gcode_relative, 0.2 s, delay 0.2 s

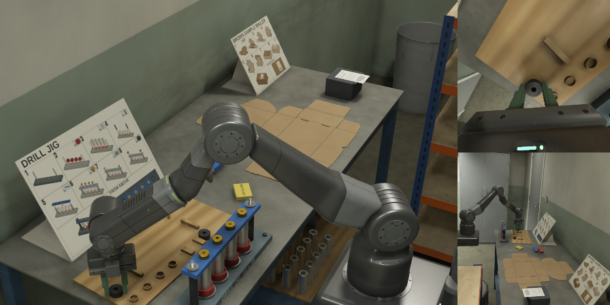R 622 297 24, 0 0 -100, -77 -64 0, 33. Base. Camera -183 1198 1147, 41 -75 -53, -88 -48 0

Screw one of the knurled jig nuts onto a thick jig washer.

G91 G1 X-23.1 Y-5.9 Z38.4 A0.0 B0.0 C11.4 S19.9
